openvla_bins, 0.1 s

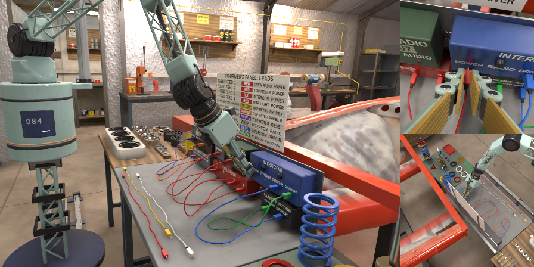R 157 123 963, 54 72 43, 42 21 -88, 11. Camera 483, 1 -97 -23

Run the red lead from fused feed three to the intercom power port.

130 127 129 128 128 128 0
